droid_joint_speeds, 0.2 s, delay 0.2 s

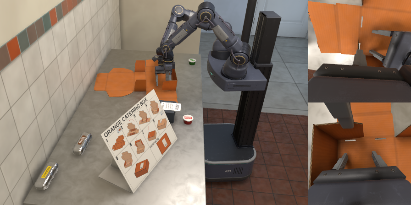R joints 9 70 30 89 -33 28 -59, 493 49 18, -1 54 -84, 100 2 0, 75. L joints -20 47 -10 97 -18 42 26, 478 108 95, -1 0 -100, -2 -100 0, 0. Torso joints 556. Base. Camera 690 1823 1046, -6 -83 -55, -100 6 2

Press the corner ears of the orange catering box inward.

[0.00, 0.00, 0.00, 0.01, 0.00, -0.01, 0.00, 0.31, 0.16, 0.31, 0.08, -0.90, 0.09, 0.53, -0.25, 1.00, 0.001, 0.000, 0.000, 0.00]
